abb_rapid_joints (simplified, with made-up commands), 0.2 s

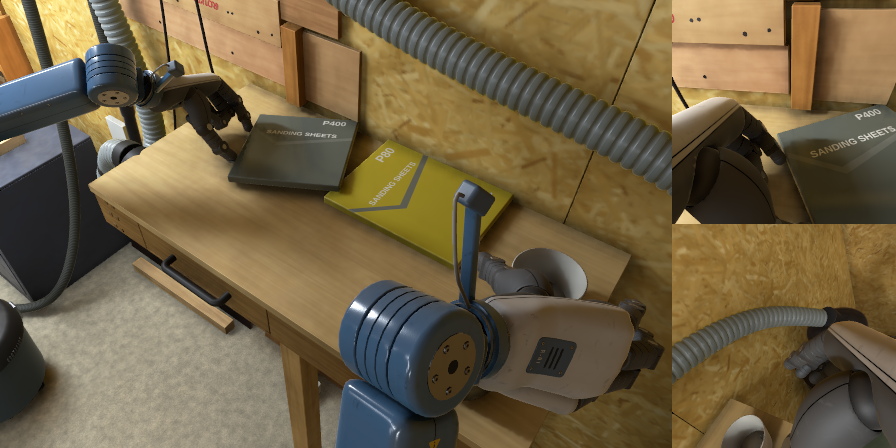R joints 13 36 12 137 19 -96 100, 675 -448 225, 74 35 -57, 36 -93 -10, 136, tips 21 -15 175, 30 148 177, 6 149 178, -18 150 173, -40 147 146. L joints 29 47 -34 118 27 -72 88, 757 245 22, 28 -46 -84, -85 -52 0, 51, tips 22 -17 177, 22 -117 178, 9 -62 105, -15 -57 94, -30 -56 85. Torso joints 452. Camera 238 -540 718, 50 49 -72, 70 -72 0
T_ROB_R: MoveAbsJ [13.3,36.4,12.5,136.8,19.0,-95.7,99.7], v10, fine, tool0;
T_ROB_R: g_MoveTo 136.3;
T_ROB_R: Set_thumb [21.2,-15.5,175.3];
T_ROB_R: Set_index [29.9,148.4,177.0];
T_ROB_R: Set_middle [5.6,149.1,178.0];
T_ROB_R: Set_ring [-17.8,149.7,172.7];
T_ROB_R: Set_little [-39.9,147.0,145.9];
T_ROB_L: MoveAbsJ [28.9,47.1,-33.5,117.9,27.0,-71.9,87.9], v10, fine, tool0;
T_ROB_L: g_MoveTo 51.2;
T_ROB_L: Set_thumb [21.8,-16.6,176.7];
T_ROB_L: Set_index [21.6,-116.7,177.7];
T_ROB_L: Set_middle [8.6,-61.6,105.2];
T_ROB_L: Set_ring [-14.5,-56.9,93.7];
T_ROB_L: Set_little [-30.2,-55.7,84.5];
Set_torso [451.7];

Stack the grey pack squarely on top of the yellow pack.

T_ROB_R: MoveAbsJ [13.3,36.4,12.4,136.8,19.0,-95.6,99.7], v10, fine, tool0;
T_ROB_L: MoveAbsJ [31.1,44.7,-35.0,115.8,27.6,-71.5,85.4], v150, fine, tool0;
T_ROB_L: g_MoveTo 51.0;
T_ROB_L: Set_thumb [21.5,-17.3,176.6];
T_ROB_L: Set_middle [8.6,-61.7,105.3];
T_ROB_L: Set_ring [-14.7,-56.9,93.7];
T_ROB_L: Set_little [-30.4,-55.8,84.8];
